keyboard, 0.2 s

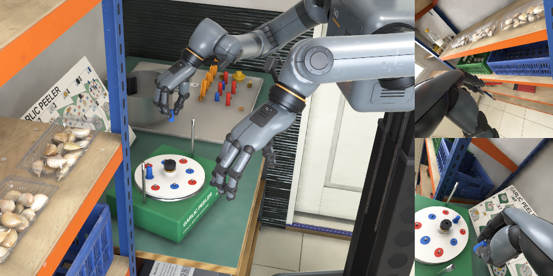R -70 737 1271, -5 100 -2, -86 -6 -51, 5, tips 17 36 123, 24 58 125, 6 57 124, -14 43 56. L 87 573 783, 0 100 0, 81 -1 59, 96, tips 17 13 122, 29 -106 123, 6 -107 125, -18 -107 121. Base. Camera 958, 2 54 84, 100 -3 0

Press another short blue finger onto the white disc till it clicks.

R> d5 f8 s52 q3 x5 thumb 1 4 -2 index 0 -1 -1 middle 0 -1 -1
